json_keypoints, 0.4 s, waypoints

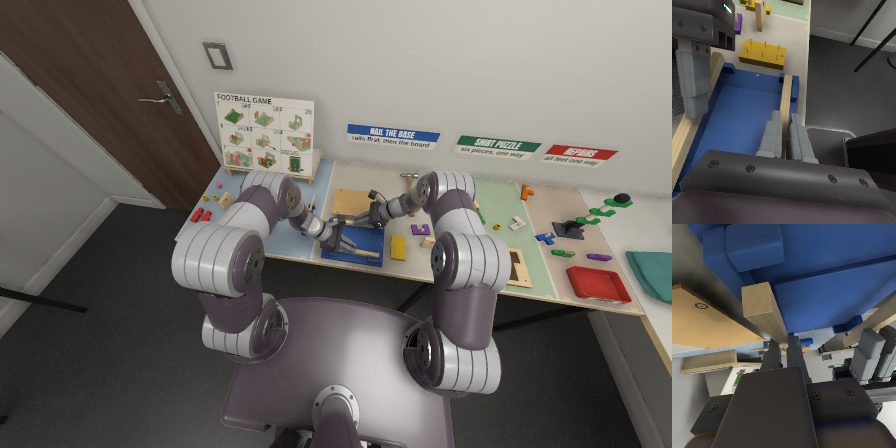R 507 -8 64, 2 73 -68, -100 3 0, 13. L 384 4 69, -2 -75 -66, -100 3 -1, 13. Base. Camera 12 10 803, 54 7 -84, 14 -99 0
{"right": {"points": [504.6, -96.1, 145.5, 523.7, -9.0, 63.5, 491.2, -7.9, 63.5]}, "left": {"points": [386.5, 93.5, 148.2, 367.9, 4.1, 68.7, 400.4, 3.0, 68.9]}, "base": [0.0, 0.0, 0.000]}

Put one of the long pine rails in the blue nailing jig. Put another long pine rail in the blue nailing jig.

{"right": {"points": [505.8, -96.3, 125.8, 518.8, -5.2, 48.1, 498.8, -4.6, 48.1]}, "left": {"points": [385.1, 96.2, 125.0, 369.2, 1.6, 51.7, 396.0, 0.7, 51.9]}}
